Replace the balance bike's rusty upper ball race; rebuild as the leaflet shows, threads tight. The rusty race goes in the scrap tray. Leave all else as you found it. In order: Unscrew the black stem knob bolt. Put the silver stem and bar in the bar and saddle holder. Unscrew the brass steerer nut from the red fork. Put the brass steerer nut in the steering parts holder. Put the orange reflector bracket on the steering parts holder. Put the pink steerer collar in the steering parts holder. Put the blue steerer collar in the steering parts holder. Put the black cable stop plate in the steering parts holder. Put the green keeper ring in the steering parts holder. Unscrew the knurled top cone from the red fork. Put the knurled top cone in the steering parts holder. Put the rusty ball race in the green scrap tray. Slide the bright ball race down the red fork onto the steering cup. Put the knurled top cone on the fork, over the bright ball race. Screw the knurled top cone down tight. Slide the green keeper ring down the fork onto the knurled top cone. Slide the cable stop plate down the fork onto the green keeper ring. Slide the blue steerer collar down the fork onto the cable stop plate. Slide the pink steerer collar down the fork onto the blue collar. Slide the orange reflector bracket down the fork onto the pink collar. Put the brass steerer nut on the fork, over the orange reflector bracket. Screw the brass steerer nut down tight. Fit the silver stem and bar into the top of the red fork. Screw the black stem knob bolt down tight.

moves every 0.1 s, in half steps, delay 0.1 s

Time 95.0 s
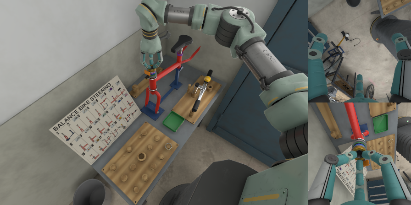C555 R492625386500600500499500400014t500485646i513507647m487508647e558566359 L423574206500600500556500583142t500582647i571459647m429459647e443538142

R502498498500632500500
R502498498500632500500
R504498497500632500500
R502496498500632500500
R504496497500632500500
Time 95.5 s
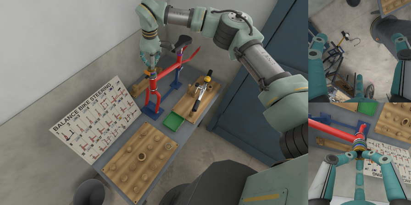C555 R491625386500600500416500446014t500485646i513507647m487508647e557569359 L423574206500600500556500583142t500582647i571459647m429459647e443538142

R502498498500632500500
R502498498500628502500
R502502498500602502500
R504504497500570500500
R504510499500540500500
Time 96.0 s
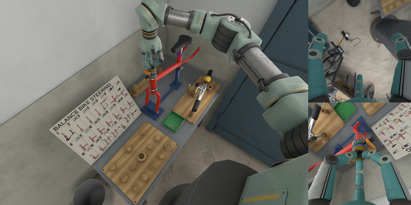C555 R491625386500600500405500530014t500485646i513507647m487508647e557572360 L423574206500600500556500583142t500582647i571459647m429459647e443538142

R502514498500520500500
R502512498500504500500
R502510498500488500500
R502510498500460500500i501501500
R502510500500432500500t500499501
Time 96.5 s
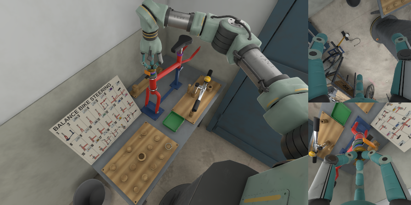C555 R492626386500600501414500551013t500485646i512507647m487508646e557573360 L423574205500600500556500583142t500582647i571459647m429459647e443538142

R502510500500400498500i502501500
R502510502500380498500
R502510502500366500500t500498502i504501501
R502508502500362500500
R502510502500360500500i505501501
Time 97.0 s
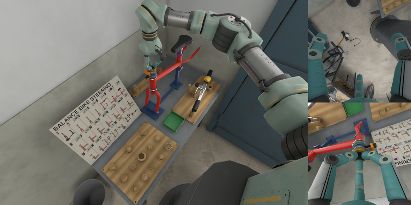C555 R491626386500600500400500494012t500486646i511507646m487507646e557571359 L423574205500600500556500583142t500582647i571459647m429459647e443538142

R502510502500360500500t500497502
R502510500500360500500i504500501
R502510500500360500500t500496502
R500510500500360500500i502500502
R500510500498358500500
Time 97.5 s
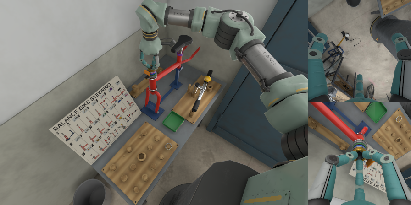C555 R492626386500600501461501408013t500486646i514507646m487507646e557568359 L423574205500600500556500583142t500582647i571459647m429459647e443538143

R500510500498358500500
R500510500500358500500t500496503i501501502
R500510498500360500500
R502512498500360500500t500496502i501501502
R502512498500360500500t500495502
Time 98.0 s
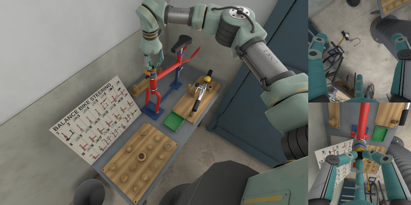C555 R492626386500600500551500414014t500486647i514507647m487507646e557565359 L423574205500600500556500583142t500582647i571459647m429459647e443538143

R502512498500360500500i501501501
R502512498500360498500t500495501
R504512497500360498500
R504512497500360498500
R504512497498360498500t500495502
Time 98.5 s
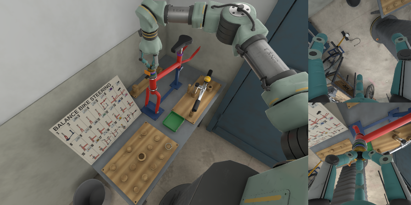C555 R491626386500600501600500508014t500485647i512508647m487507646e557563359 L423574205500600500556500583142t500582647i571459647m429459647e443538142

R504510497498360498500i503499501
R504510497500360498500
R504510497500360500500i504498501
R504510497500360500500
R506510499500360498500
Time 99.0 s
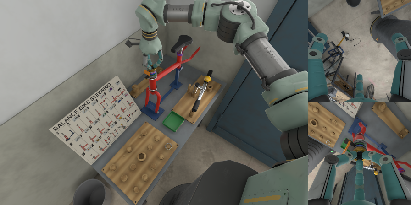C555 R491626386499600500545500589013t500485646i512508646m487507647e557561358 L423574205500600500556500583142t500582647i571459647m429459647e443538142

R504510499500364498500
R504510499500394498500i504499501
R504510499500428500500
R504510499502464500500i505499502
hold
